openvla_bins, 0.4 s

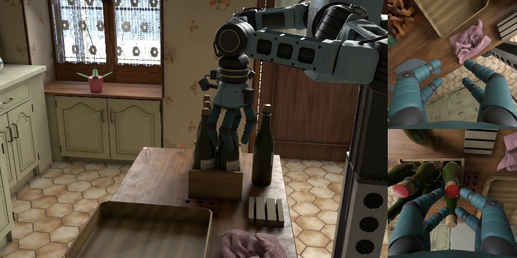R 104 -75 1374, -3 94 34, -8 33 -94, 25, tips 18 -20 131, 19 20 131, -19 13 129, -19 -12 129. L 82 23 911, -1 94 34, 67 -25 70, 38, tips 19 27 131, 19 -27 131, -19 -27 131, -19 26 131. Base. Camera 724, 1 -94 -34

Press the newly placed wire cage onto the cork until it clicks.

128 127 127 128 128 128 0 128 129 128 128 126 128 128 127 128 128 129 128 128 128 128 128 128 128 87 128 128 128 128 128 128 128 128 128 128 128 128 128 128 128
